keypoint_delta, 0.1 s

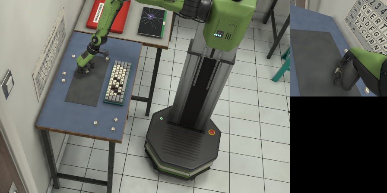R -170 1488 1302, 10 99 9, -87 13 -48, 5, tips 18 32 107, 18 60 108, 7 45 63, -10 43 55. Base. Camera 1517, 8 79 61, 99 -10 0

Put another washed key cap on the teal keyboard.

R519501471499500501512500501t500503498i501494497m500500500r500499501 B500500500
